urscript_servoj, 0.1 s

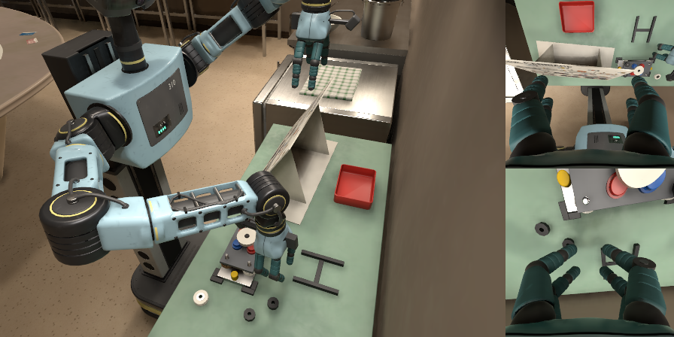R joints 102 51 -108 98 91 -77 -36, 521 -243 90, 11 -2 -99, 13 99 0, 34, tips 19 -25 131, 19 25 131, -19 23 130, -19 -23 131. L joints 126 14 -91 57 -63 115 -41, 491 88 402, 0 0 -100, 0 -100 0, 112, tips 19 66 131, 19 -66 131, -19 -66 131, -19 66 131. Torso joints 654. Base. Camera 637 -611 729, -30 68 -67, 93 37 -5
servoj([1.7863, 0.8891, -1.8805, 1.7082, 1.5881, -1.3447, -0.6295]) # right
rq_move(178) # right
set_thumb([0.019, -0.025, 0.131]) # right
set_index([0.019, 0.025, 0.131]) # right
set_middle([-0.019, 0.023, 0.130]) # right
set_ring([-0.019, -0.023, 0.131]) # right
servoj([2.2050, 0.2411, -1.5890, 0.9874, -1.1015, 2.0076, -0.7243]) # left
rq_move(0) # left
set_thumb([0.019, 0.066, 0.131]) # left
set_index([0.019, -0.066, 0.131]) # left
set_middle([-0.019, -0.066, 0.131]) # left
set_ring([-0.019, 0.066, 0.131]) # left
set_torso([0.654])
set_base([0.000, 0.000, 0.0000])

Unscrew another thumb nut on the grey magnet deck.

servoj([1.7895, 0.7778, -1.8595, 1.8278, 1.5807, -1.3819, -0.1680]) # right
rq_move(180) # right
set_middle([-0.019, 0.024, 0.130]) # right
set_ring([-0.019, -0.024, 0.131]) # right
servoj([2.2051, 0.2419, -1.5890, 0.9889, -1.1017, 2.0069, -0.7238]) # left
set_base([0.000, 0.000, -0.0001])
